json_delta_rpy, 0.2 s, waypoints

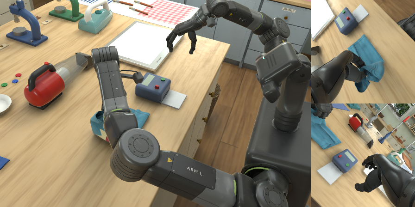R 481 -302 1071, 0 0 -100, 95 31 0, 65, tips 15 7 124, 21 87 126, 4 87 125, -12 88 122, -28 90 109. L 559 94 991, -2 46 -89, -4 89 46, 2, tips 16 -39 123, 20 -57 125, 4 -56 125, -13 -52 122, -27 -53 109. Camera 185 659 1649, 28 -70 -66, -90 -43 7

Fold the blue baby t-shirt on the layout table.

{"right": {"position": {"x": -0.1, "y": 0.2, "z": 0.1}, "thumb": {"thumb_x": 0.0, "thumb_y": -0.1, "thumb_z": 0.0}, "index": {"index_x": 0.0, "index_y": 0.2, "index_z": 0.0}, "middle": {"middle_x": 0.0, "middle_y": 0.2, "middle_z": 0.0}, "ring": {"ring_x": 0.0, "ring_y": 0.2, "ring_z": 0.0}, "little": {"little_x": 0.1, "little_y": 0.0, "little_z": 0.1}}, "left": {"position": {"x": 1.1, "y": -15.5, "z": -1.0}, "rotation": {"roll": 7.0, "pitch": 0.2, "yaw": 0.0}, "grip": 0.00, "thumb": {"thumb_x": 1.3, "thumb_y": -19.4, "thumb_z": -8.2}, "index": {"index_x": -0.4, "index_y": 12.7, "index_z": -4.9}, "middle": {"middle_x": -0.3, "middle_y": 4.8, "middle_z": -2.7}, "ring": {"ring_x": 0.0, "ring_y": 1.0, "ring_z": 0.0}, "little": {"little_x": 0.1, "little_y": 0.0, "little_z": 0.0}}}
